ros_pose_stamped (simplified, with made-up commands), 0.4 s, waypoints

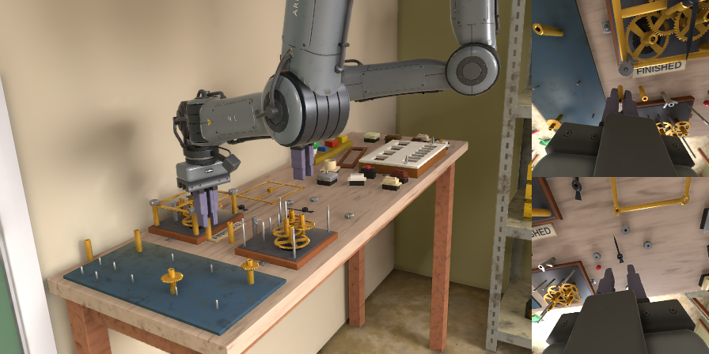R 360 -188 89, 0 0 -100, 1 -100 0, 26. L 425 87 60, 0 0 -100, -34 -94 0, 11. Base. Camera -260 836 455, 55 -78 -30, -82 -56 -6
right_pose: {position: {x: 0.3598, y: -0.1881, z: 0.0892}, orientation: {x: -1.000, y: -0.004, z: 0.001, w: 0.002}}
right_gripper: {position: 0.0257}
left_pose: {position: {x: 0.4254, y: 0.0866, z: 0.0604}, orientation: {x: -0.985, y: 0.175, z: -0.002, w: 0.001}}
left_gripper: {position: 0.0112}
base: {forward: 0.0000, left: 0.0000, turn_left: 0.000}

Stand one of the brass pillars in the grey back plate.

right_pose: {position: {x: 0.3596, y: -0.1881, z: 0.0892}, orientation: {x: -1.000, y: -0.004, z: 0.001, w: 0.002}}
left_pose: {position: {x: 0.3647, y: 0.0724, z: 0.1192}, orientation: {x: -0.985, y: 0.175, z: 0.000, w: 0.002}}
left_gripper: {position: 0.0001}
